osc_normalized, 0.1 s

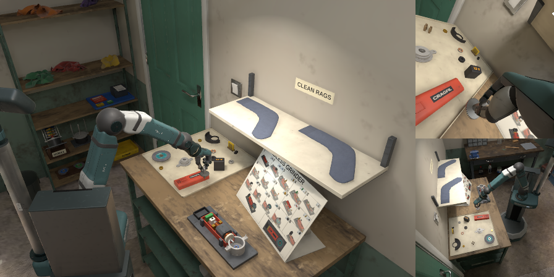R 373 -442 124, -4 -4 -100, 63 -78 1, 2, tips 16 33 124, 16 57 125, 6 44 63. Base. Camera -961 -395 1139, 84 -4 -54, -6 -100 -2

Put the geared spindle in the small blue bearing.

[-0.143, -0.035, -0.001, -0.002, 0.002, -0.075, 1.00, 0.000, 0.000, 0.000, 0.000, 0.000, 0.000, 0.000, 0.000, 0.000, 0.000, 0.000, 0.000]
